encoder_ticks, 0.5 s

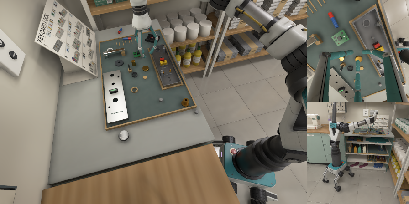R joints 121 42 -98 60 -79 101 51, 700 -291 941, -2 3 -100, -85 53 3, 34, tips 0 -24 199, 21 11 200, -21 11 199. Torso joints 188. Base. Camera 476 307 1466, 19 -50 -84, -97 -24 -7
3424,2524,931,2730,1154,3192,2623,34,0,-24,199,21,11,200,-21,11,199,188,0,0,2048

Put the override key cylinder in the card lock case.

3383,2380,936,2509,1124,3174,2206,34,0,-23,199,21,11,200,-20,12,199,188,0,0,2048
